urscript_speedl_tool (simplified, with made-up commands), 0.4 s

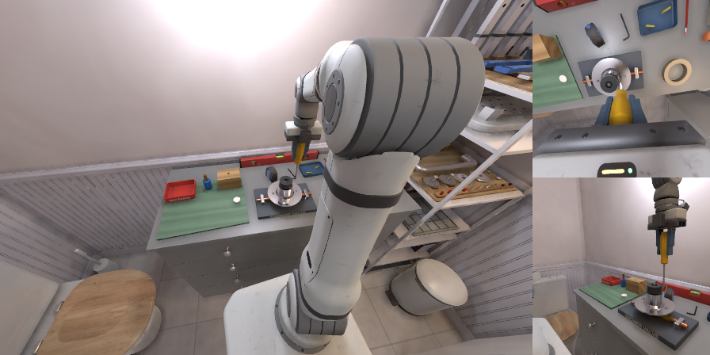R 119 401 521, 0 100 -1, 100 0 8, 27. Base. Camera 664, 0 70 71, 100 0 0

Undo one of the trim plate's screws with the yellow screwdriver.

speedl(in_tool([0.002, 0.017, 0.035, 0.00, 0.00, 2.05]), a=5)
rq_move(255)
set_base([0.000, 0.000, 0.000])
